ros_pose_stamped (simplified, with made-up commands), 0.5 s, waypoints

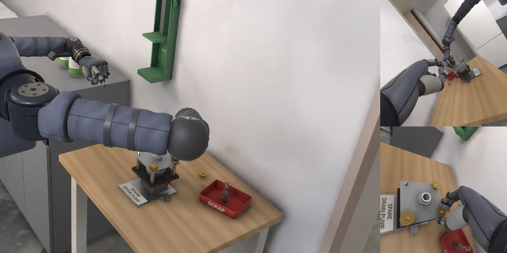R 536 -179 131, 0 0 -100, 64 77 0, 16, tips 16 31 124, 23 63 125, 6 62 125, -10 42 56, -22 41 51. L 501 222 201, 3 -64 -77, -3 77 -64, 0, tips 32 -78 95, 29 -109 121, 6 -40 64, -10 -38 59, -22 -37 55. Camera -302 -1082 958, 61 62 -50, 76 -64 12
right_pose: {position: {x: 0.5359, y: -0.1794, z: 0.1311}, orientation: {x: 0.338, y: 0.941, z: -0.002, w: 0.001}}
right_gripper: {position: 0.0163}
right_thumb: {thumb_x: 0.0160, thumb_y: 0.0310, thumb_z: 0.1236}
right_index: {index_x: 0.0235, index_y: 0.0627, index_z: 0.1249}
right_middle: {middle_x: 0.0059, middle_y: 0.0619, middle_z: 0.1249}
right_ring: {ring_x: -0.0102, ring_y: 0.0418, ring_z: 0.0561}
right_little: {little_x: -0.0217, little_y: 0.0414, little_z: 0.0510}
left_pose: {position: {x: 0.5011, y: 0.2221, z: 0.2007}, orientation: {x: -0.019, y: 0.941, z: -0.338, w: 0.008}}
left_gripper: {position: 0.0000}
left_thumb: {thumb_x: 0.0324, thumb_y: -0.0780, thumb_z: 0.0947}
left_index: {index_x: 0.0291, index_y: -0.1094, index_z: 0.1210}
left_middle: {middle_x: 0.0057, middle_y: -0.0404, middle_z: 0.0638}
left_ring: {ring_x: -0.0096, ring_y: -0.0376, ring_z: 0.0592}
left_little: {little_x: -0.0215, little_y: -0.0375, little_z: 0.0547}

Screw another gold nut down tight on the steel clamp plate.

right_pose: {position: {x: 0.5369, y: -0.1780, z: 0.1319}, orientation: {x: 0.622, y: 0.783, z: 0.000, w: -0.001}}
right_gripper: {position: 0.0012}
right_thumb: {thumb_x: 0.0184, thumb_y: 0.0545, thumb_z: 0.1146}
right_index: {index_x: 0.0216, index_y: 0.0508, index_z: 0.1205}
right_middle: {middle_x: 0.0060, middle_y: 0.0506, middle_z: 0.1195}
right_ring: {ring_x: -0.0100, ring_y: 0.0416, ring_z: 0.0566}
right_little: {little_x: -0.0212, little_y: 0.0414, little_z: 0.0509}
left_pose: {position: {x: 0.5013, y: 0.2222, z: 0.2004}, orientation: {x: -0.019, y: 0.941, z: -0.338, w: 0.008}}
left_thumb: {thumb_x: 0.0326, thumb_y: -0.0787, thumb_z: 0.0940}
left_index: {index_x: 0.0290, index_y: -0.1099, index_z: 0.1219}
left_middle: {middle_x: 0.0057, middle_y: -0.0404, middle_z: 0.0637}
left_ring: {ring_x: -0.0096, ring_y: -0.0377, ring_z: 0.0590}
left_little: {little_x: -0.0213, little_y: -0.0375, little_z: 0.0547}
